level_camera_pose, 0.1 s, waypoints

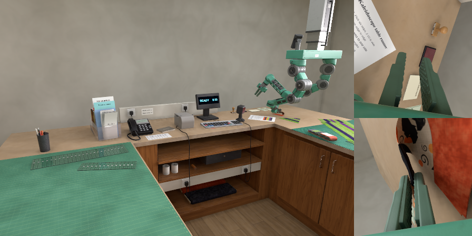R 1241 662 2783, 66 53 54, -38 85 -37, 7. L 902 440 2652, -47 84 27, -38 -47 80, 22. Base. Camera 688, 0 26 97, 100 0 0
R810666946566553554462585463007 L725610913453584527462453580022 B500500500

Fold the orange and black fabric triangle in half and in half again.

R803663945565553554461584463022
